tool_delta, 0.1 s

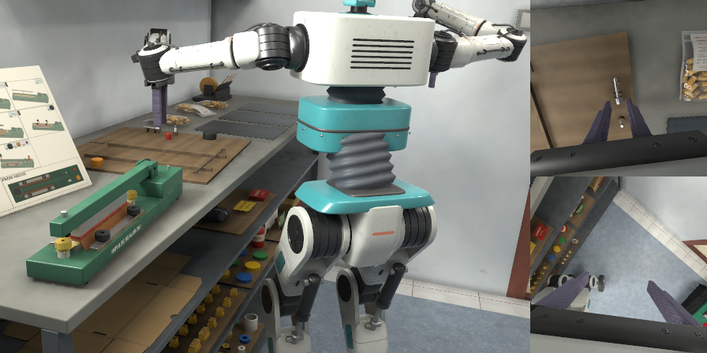R 516 230 1849, 0 100 0, 98 0 22, 128. L -320 378 1725, 1 100 0, 21 0 98, 33. Base. Camera 428, 2 30 95, 100 -5 0

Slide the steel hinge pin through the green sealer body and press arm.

L500501516 B500500500
